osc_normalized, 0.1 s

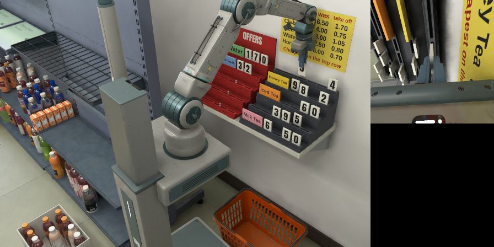R 683 -18 255, 10 0 -99, 99 8 10, 5. Base. Camera -550 -885 1016, 46 67 -58, 79 -61 -7

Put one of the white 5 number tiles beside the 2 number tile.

[-0.036, 0.113, 0.028, 0.007, 0.011, -0.001, 1.00, 0.000, 0.000, 0.000]
